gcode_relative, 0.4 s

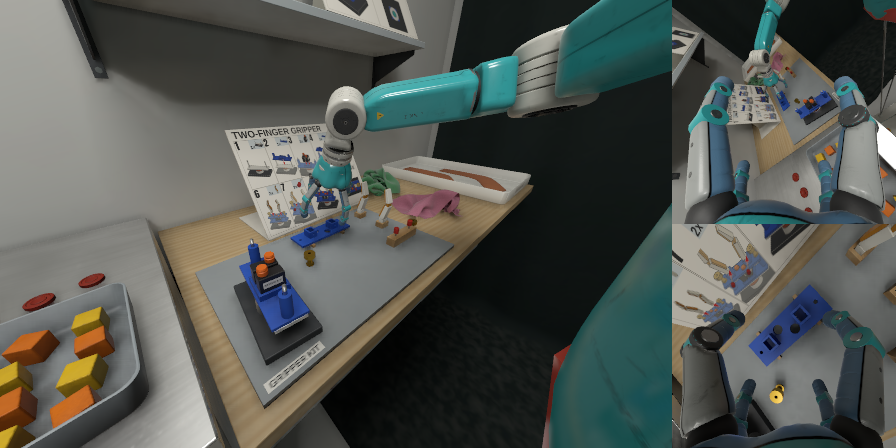R 528 -375 971, 37 -8 -92, -93 -1 -37, 107, tips 0 -60 123, 60 0 123, 0 60 123, -60 0 123. L 418 92 1265, 1 -89 -46, -100 -1 0, 126, tips 0 73 123, 73 0 123, 0 -73 123, -73 0 123. Base. Head -42 28. Camera 144 -61 1181, 66 -59 -47, -67 -74 0

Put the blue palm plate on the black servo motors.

T1 G91 G1 X21.7 Y-2.7 Z-39.4 A3.9 B16.4 C1.0 S107.6
